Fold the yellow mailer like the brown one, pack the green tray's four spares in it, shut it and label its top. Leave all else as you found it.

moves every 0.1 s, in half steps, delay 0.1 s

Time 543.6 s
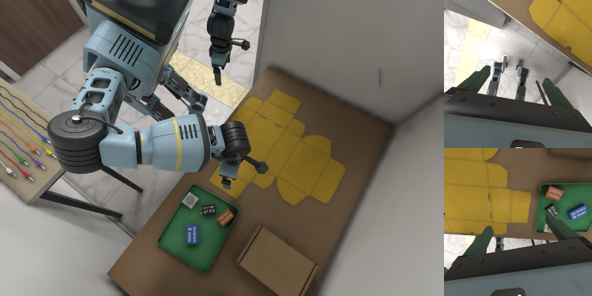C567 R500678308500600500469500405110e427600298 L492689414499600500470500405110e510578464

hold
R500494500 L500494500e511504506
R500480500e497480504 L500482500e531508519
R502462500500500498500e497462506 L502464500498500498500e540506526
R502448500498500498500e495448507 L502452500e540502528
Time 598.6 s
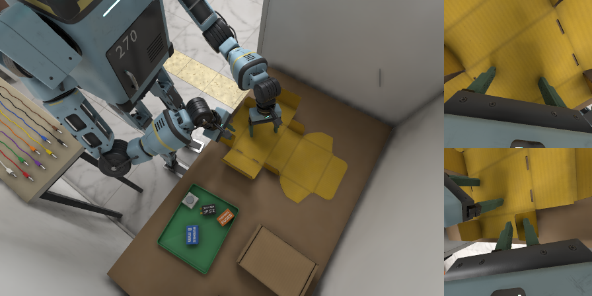C567 R502707355547588510453534419024e407675319 L533718359505596474401500483090e489665438

R520546527
R513540520
R497504510498500500500
R475470502495500503492
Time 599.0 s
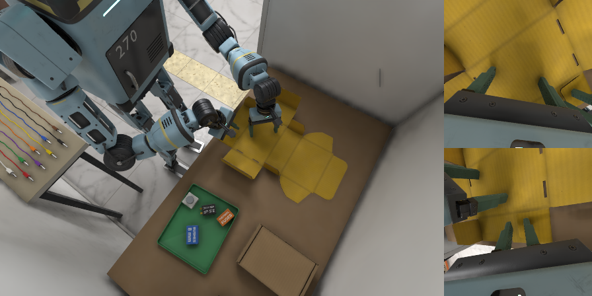C567 R503713360547587511453535419024e408677323 L533718359505596474401500483090e489665437

R449472500491502509500
R429486499486504510485
R420500494482504513500
R420514478479506517494e470502485
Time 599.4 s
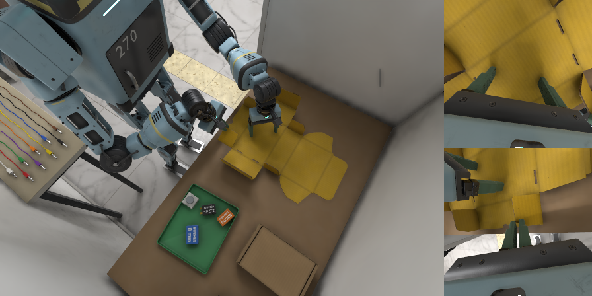C567 R490709360541591501450524417005e402678322 L533718359505596474401500483090e489665437

R450518470482504513500
R475524466482504511500
R493518477489502508500
R500508490
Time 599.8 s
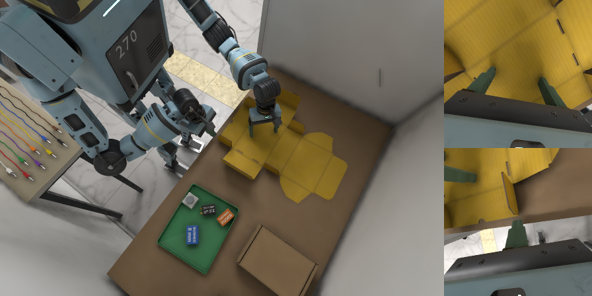C567 R482712355534593489446510416000e400678320 L533718359505596474401500483090e489665437

hold
hold
hold
R515502492 L497536504
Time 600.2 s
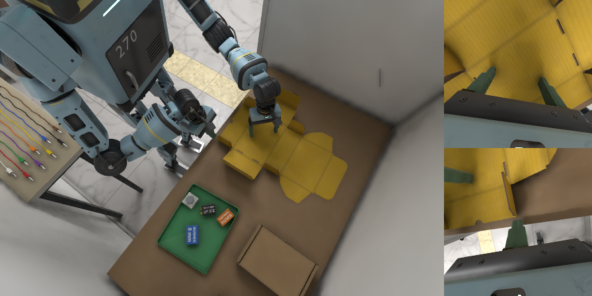C567 R482712354534593489446510416000e400678320 L533718359505596474401500483090e489665437

R526498486502502500500 L497540504
R529484484 L497542504
R529472484
R538462475
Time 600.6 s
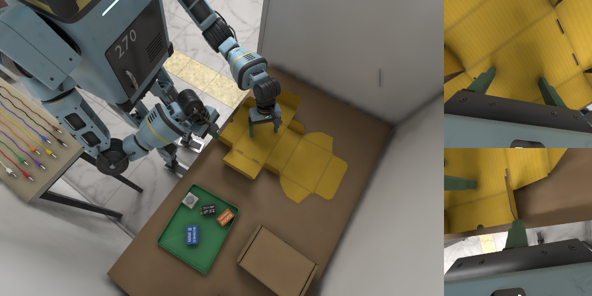C567 R486709353533594490446510417000e404676319 L533718359505596473402500483090e489665437

R547464469
R556470462
R561480459
R559492458
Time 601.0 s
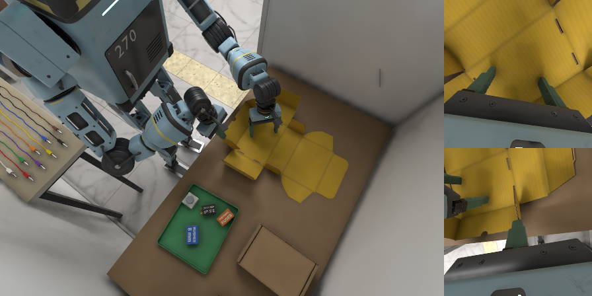C567 R495701347534594490446510417000e412673318 L533718358505596473402500482090e489665437

R554502462
R546506465e526484490
R537508469
R515492482
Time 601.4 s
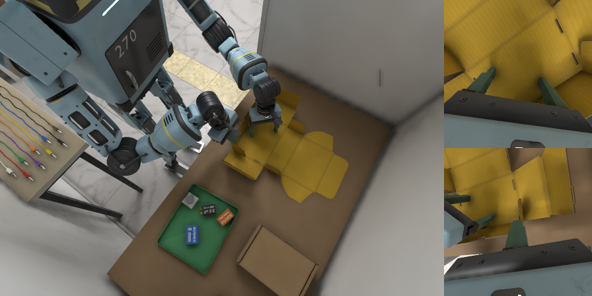C567 R504699341534594490446511417000e418669317 L533718358505596473402500482090e489665437

R495472493
R509458483498500500500
R536462463498500502500
R562476449496500501500
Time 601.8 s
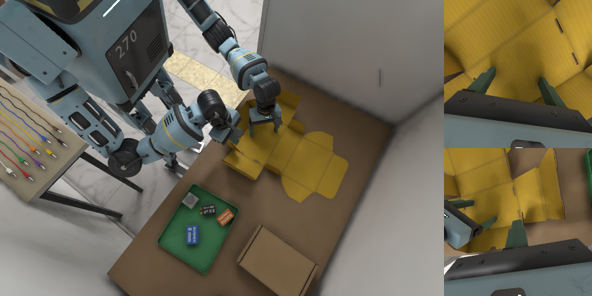C567 R506692337533594489445509417000e421666315 L533718358505596473402500482090e489665437

R575492445494502501500
R581504444494502499500
R583512444494500497500
R585518444495500495500
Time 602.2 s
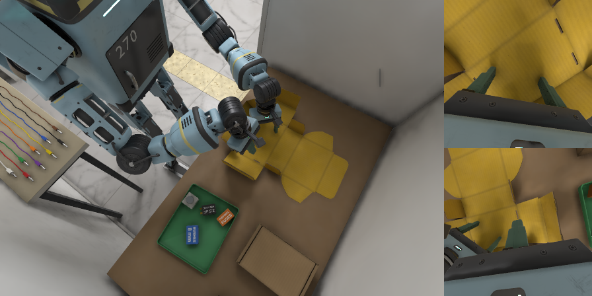C567 R523692326533593484445506417000e432659316 L533718358505596473402500482090e489665437

R585520444493500493500
R585522446491500491500
R581522450492500489500
R552516467
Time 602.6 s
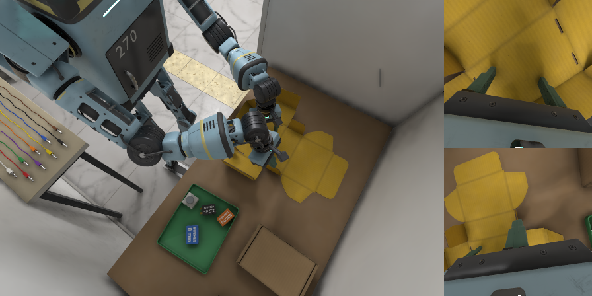C567 R540696315539590480445505417000e442651320 L533718358505596473402500482090e489665437

hold
hold
hold
hold
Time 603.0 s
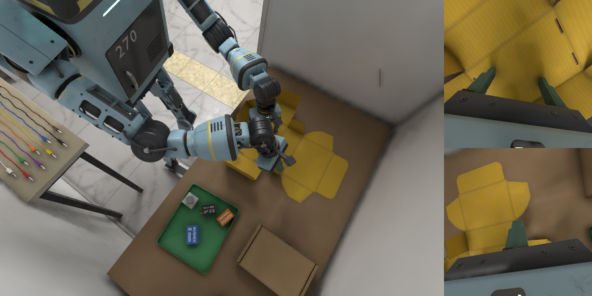C567 R542696313540589479445505417000e443650321 L533718358505596473402500482090e489665437

hold
R505506497
R507506497
hold
hold
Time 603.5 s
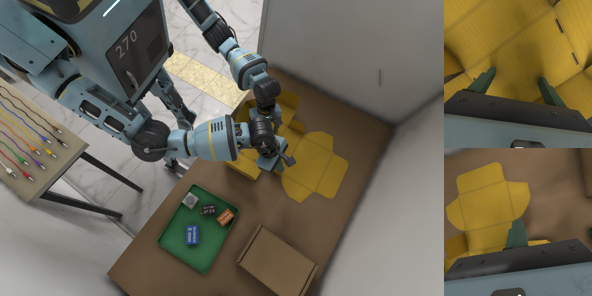C567 R542697313540589479445505417000e444650321 L533718358505596473402500482090e489665437

R502504498
hold
R516516490503498496500
R542538476505494493500
R546556477503494490500
R528568492500498490500
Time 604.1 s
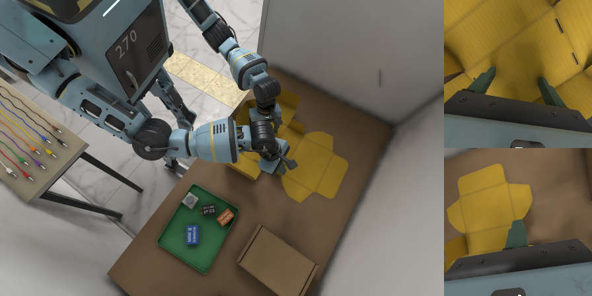C567 R547701310544588482447509415000e448647324 L533718358505596473402500482090e489665437

R503560505
R484536514502500502500
R479502517505498507500
R477486517506498511500e487506480
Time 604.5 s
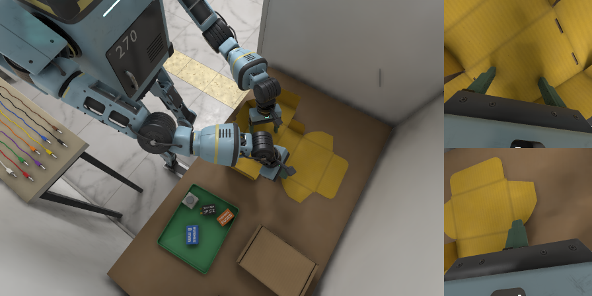C567 R547709312546587482448510415000e446650325 L533718358505596473402500482090e489665437

R475480520508500515500
R467474527509500518500
R459474532510500516500
R450480535508498511500
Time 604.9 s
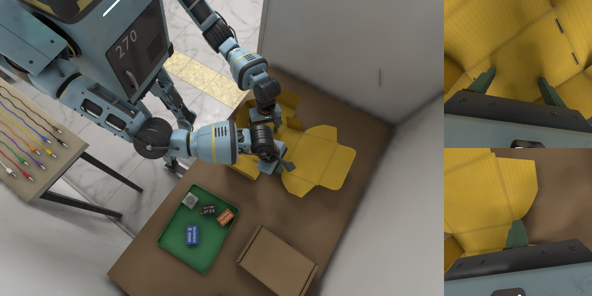C567 R542702316539591487447510416000e443651321 L533718358505596474402500482090e489665437

R446494534507498509500
R448508533
R455516530
R460518526
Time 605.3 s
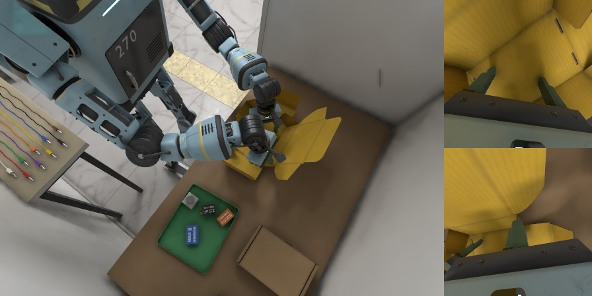C567 R532699323536593490448511415000e435657318 L533718358505596473402500483090e489665437

R471518518 L497524506504498501500
L499494506504494501500
L499458508502500500500
L502422510501514496500
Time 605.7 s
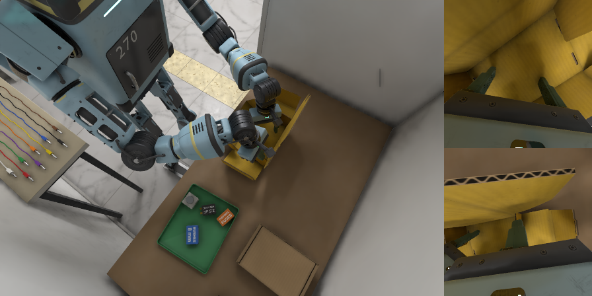C567 R527700326536593490448511415000e433660318 L533716359505597475402500481090e490666438

L502416516501526492500
L498432524501532492500
L497448532501534494500
L496462540503536494500
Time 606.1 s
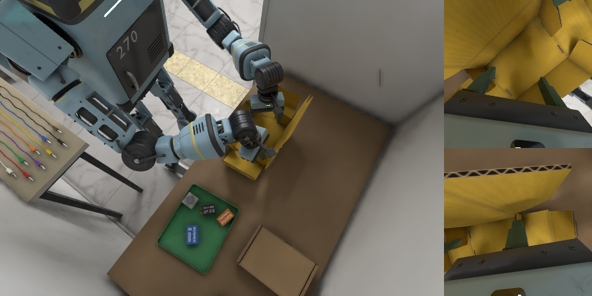C567 R527700326536593490448511415000e433660318 L533699363505596474400506500090e495663444

L495476546503536494500
L495486548501536494500
L496494550501536494500
L498502554503536492500
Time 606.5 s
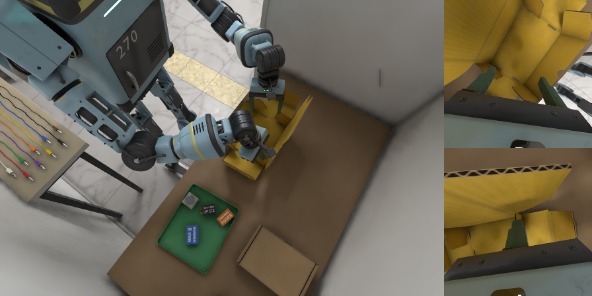C567 R527700326536593490448511415000e433660318 L532693373504596474404511527090e498663454

L493516556503534494500
L486532549501532494500
L487532534501524496500
L493520517
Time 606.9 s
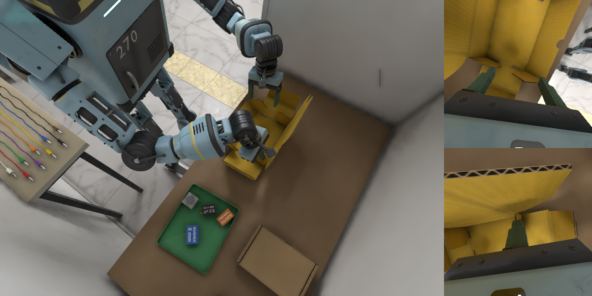C567 R527700326535593490448511415000e433660318 L530696384502597474415516550090e498665465

hold
hold
hold
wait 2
L498502500
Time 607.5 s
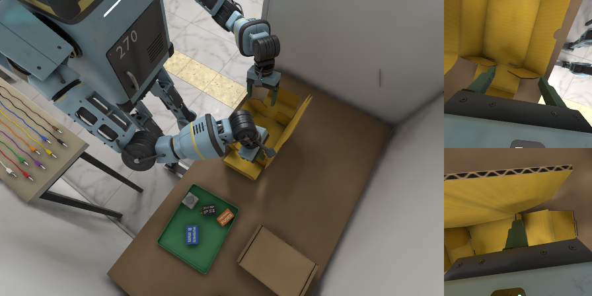C567 R527700326535593490448511415000e433660318 L530697385502597474416515551090e498665466

hold
hold
L500504500
hold
L502504498500502500500
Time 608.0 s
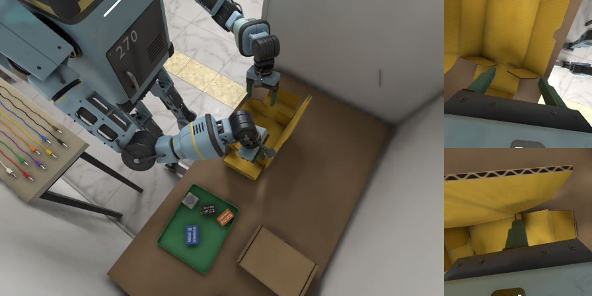C567 R527700326535593490448511415000e433660318 L529698385502597474416515551090e498665466

L509512495
L515518492502502500500
L525512484502502502500
L532500477503500505500
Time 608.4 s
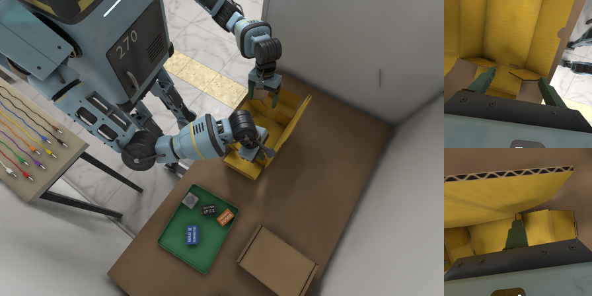C567 R527700326535593490448511415000e433660318 L532699383501597475416514553091e499664463

L538502474503500505500
L541508472503500505500
L538516474503500505500
L534522475503500505500
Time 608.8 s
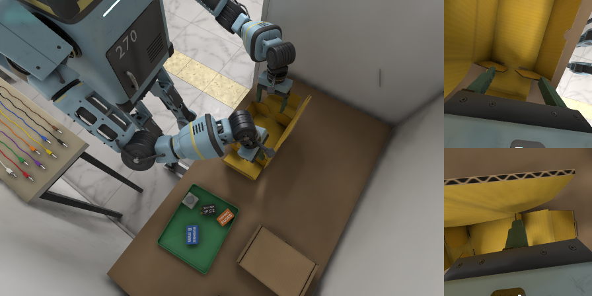C567 R527700326535593490448511415000e433660318 L540699377496597477416509553090e503658454

L522524485507502507500
L509524495510502512500
hold
L500516500502500502500
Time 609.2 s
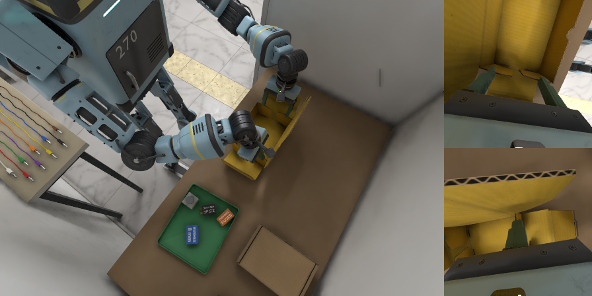C567 R527700326535593490448511415000e433660318 L543700375488598483416500554090e505654446

hold
L500514500500500498500
R500508498
R498496498500502502500 L502522498500502498500
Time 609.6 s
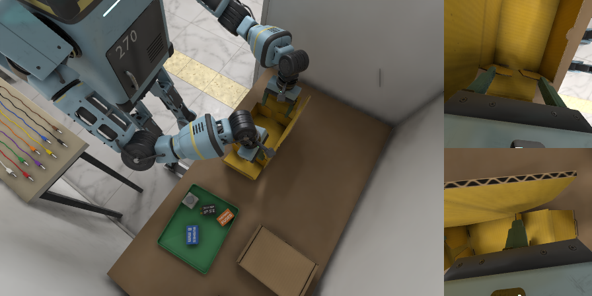C567 R527700326535593490448511415000e433660318 L543701375488598483416499555090e505654446

R493480495 L505526497
R461466492498496502500 L504528499
R429460485496492501500e447510451
R415464477498488502500
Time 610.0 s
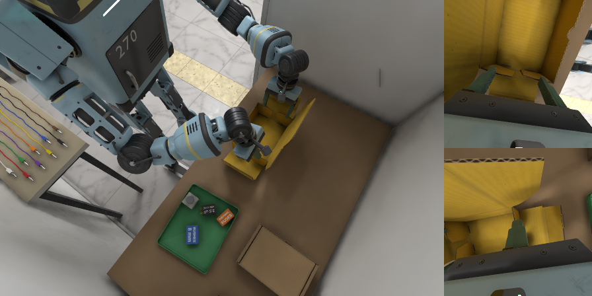C567 R518694324535593489449509414000e427661312 L544701375490598481417502555090e505654446

R416468469498488502500 L498528502
R429480451500486498500
R444500433507484495500
R463526440514482490500
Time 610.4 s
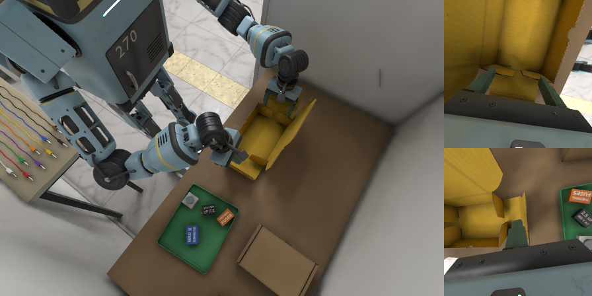C567 R503689315538592494459511410000e410662301 L544701375490598481417502555090e505654446

R480546460519482485500
R496560485519482483500
R506560499517482484500
R508540503510488489500
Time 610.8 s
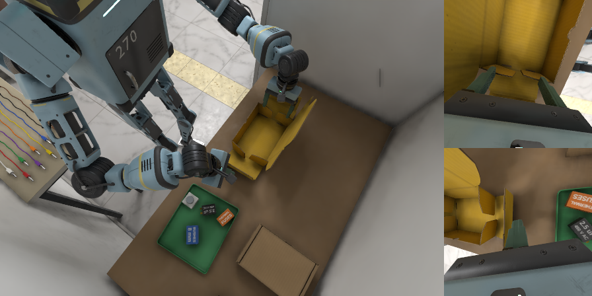C567 R500701311548587512474527407000e398664299 L544701375491598481417503555090e505654446

R506516501
hold
hold
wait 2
R502500498
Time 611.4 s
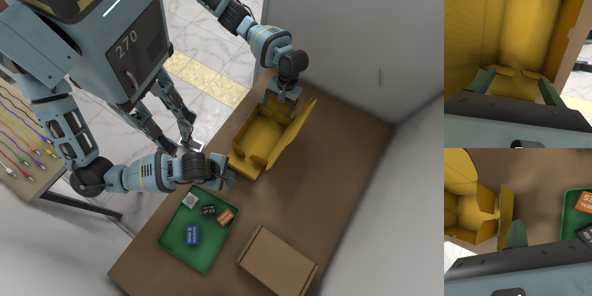C567 R500702311549586514476529407000e397665300 L544701375491598481417503555090e505654446

R502498500
hold
hold
hold
R511502508502500498500 L495528503505500505495
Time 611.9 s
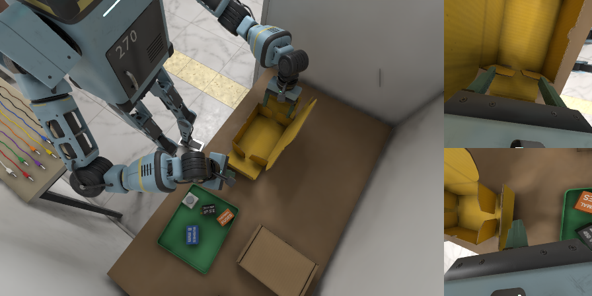C567 R500702311549586514476529407000e397665300 L544701375491598481417503555090e505654446

R517502519504500499520
R526498528502498500500
R534494531500496500534 L498526502503500505500
R534496529503492492500
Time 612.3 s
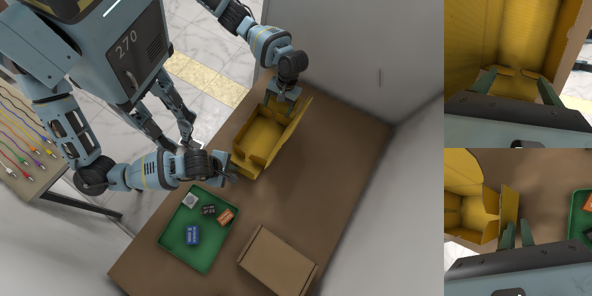C567 R504701315550585515477530407027e402666302 L544701375490598482417502555085e505654446

R534498528510488487512
R534500531512488486500
R536500540512492488500
R536500544
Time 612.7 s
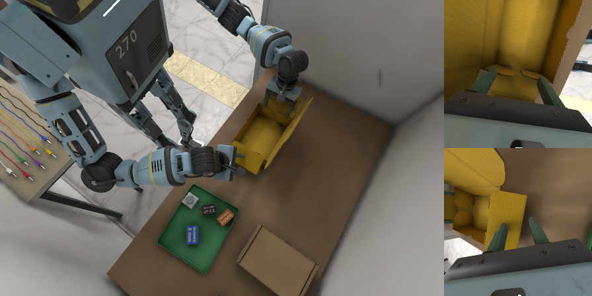C567 R511700322555579525487538408046e405667305 L544701375490598482417502555085e505654446

R533496546504504501497
R532496545503508505500
R528498543503508505500
R518500527
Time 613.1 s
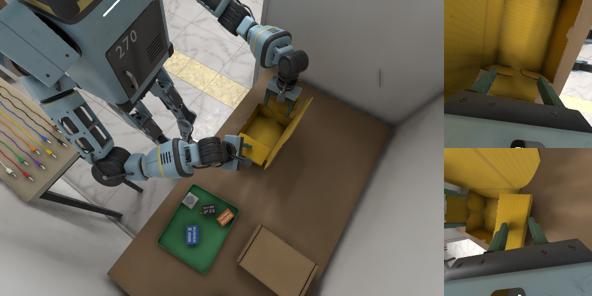C567 R517699332556579526484541410043e411669311 L544701375490598481417502555085e505654446

R509502509500502502500
hold
hold
hold
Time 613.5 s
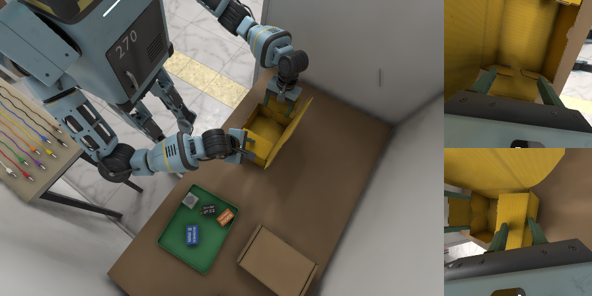C567 R518698335556579525482541410043e413669311 L544701375490598481417502555085e505654446

hold
R503504496
R503506496
hold
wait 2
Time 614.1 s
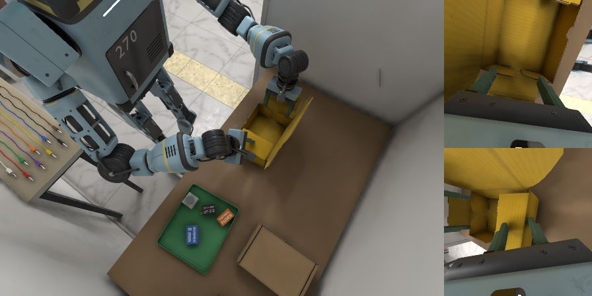C567 R518699334556579525483541410043e412669311 L544701375490598481417502555085e505654446

R506510499489508506497
R510516500478516511500
R512516502474518510500
R512518498474520510493
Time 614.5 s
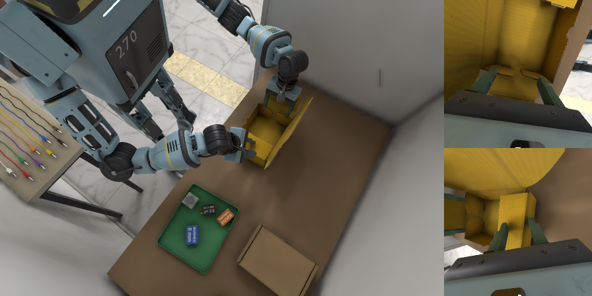C567 R519700334553584513474531408043e416669314 L544701375490598481417502555085e505654446

R513520494475522506500
R513522492475524502493
R516524488476526500500
R518524489478524501489
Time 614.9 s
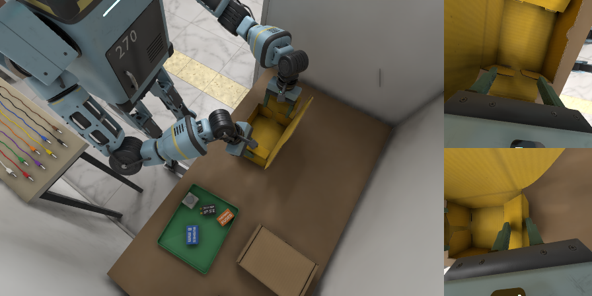C567 R521704333551585488458513410032e421670320 L544701375490598481417502555085e505654446

R514520486480522499500
R510520489484516498490
R504522486490508500490
R502524486496502501490
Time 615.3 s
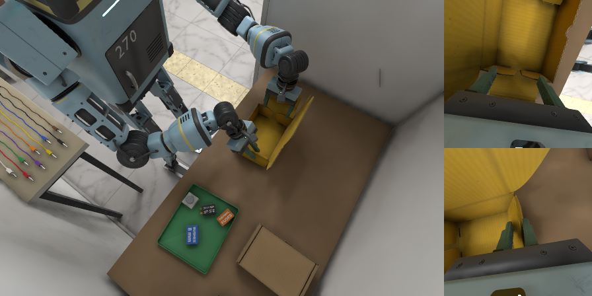C567 R522705331549582470446501416019e423670324 L544701374490598481417502555085e505654446

R502522486500502502491
R504522488500502502492
R505520491498502502493
R505518493498502502494
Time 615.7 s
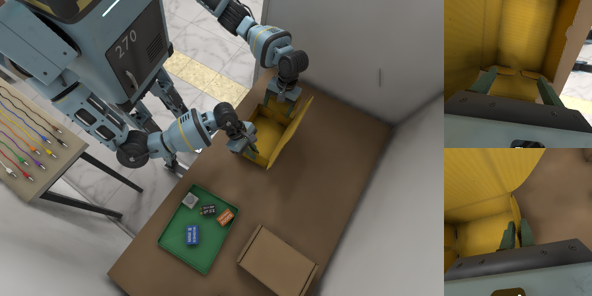C567 R522706330549582470446501416011e423670323 L544701374490598481417502555085e505654446

R505518493498502502495
R505516493498502502495
R505516493498502502495
hold
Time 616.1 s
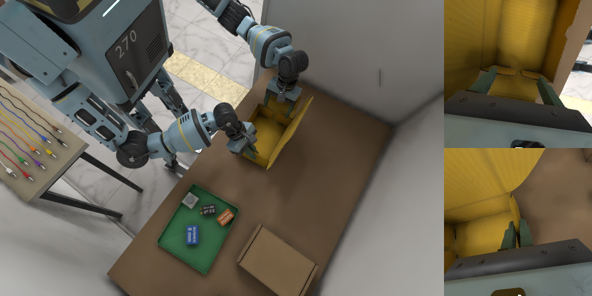C567 R522706330549582470446501416009e422670323 L544701374490598481417502555084e505654446

hold
hold
hold
hold
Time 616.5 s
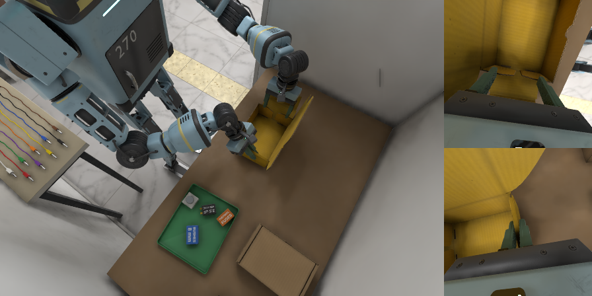C567 R522706330549582469446500416008e422670323 L544701374490598481417502555084e505654446

hold
hold
hold
hold
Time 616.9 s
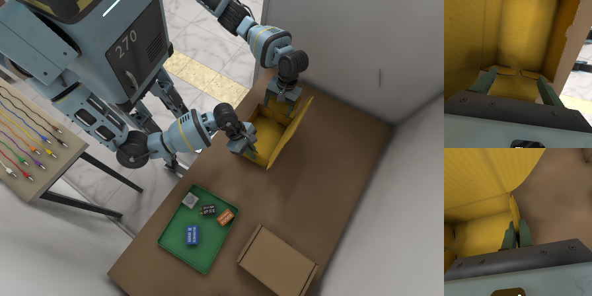C567 R522706330548582469446500416008e423670323 L544701374490598481417502555084e505654446

L497498504502492502487
L499472506502482500469
L504462511499472496500
R500514498 L509466518499468494469
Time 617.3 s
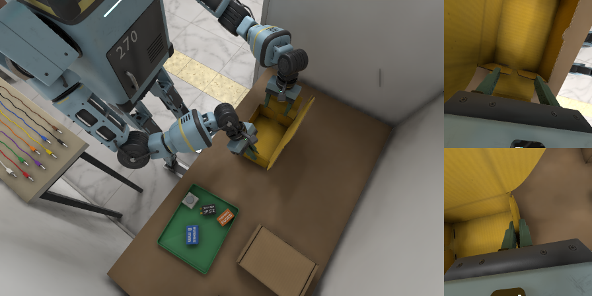C567 R523706329548582468445500416008e423670323 L544697375492598481412503547057e505655449

L511482524499466494500
L515484522499464494475
L515488522499464494500
L513486522497466491480
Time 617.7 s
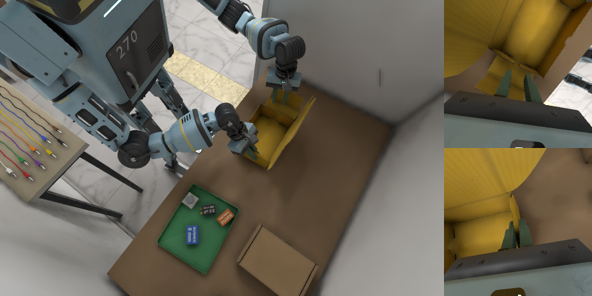C567 R523706329548582468445500416008e423670323 L546691380503598479403508523014e504657454

L514488526497466493500
L516492529497466495500
L523498536492466501500
L526504542487466504500
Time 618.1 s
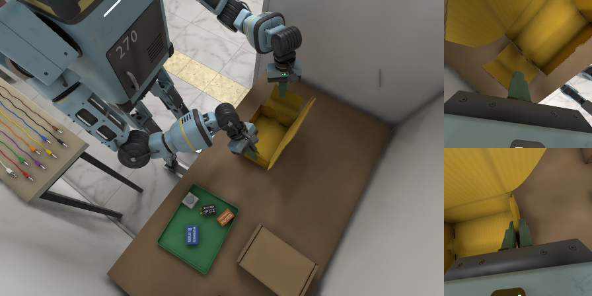C567 R523706329548582468445500416008e423670323 L549688386513597478401513498000e502660459

L528508543485468506500
L525512538485470508500
L520520529482472509500
L515530522480472511500
